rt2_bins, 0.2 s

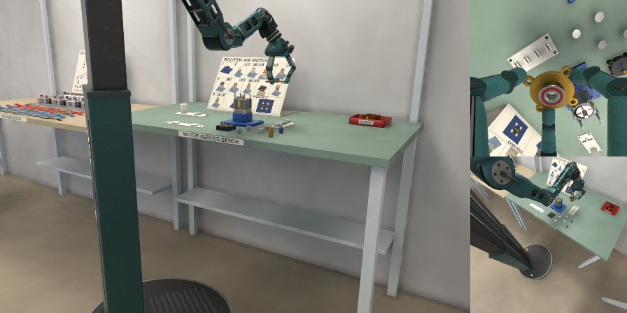R 554 214 1040, 0 -1 -100, -90 43 0, 60, tips 0 -39 152, 32 19 152, -33 19 152. Base. Camera -227 -1204 1166, 38 89 -26, 92 -39 0

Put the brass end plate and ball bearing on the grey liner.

0 123 134 128 128 128 132 178 128 128 128 128 128 128 128 128 128 128 128 128
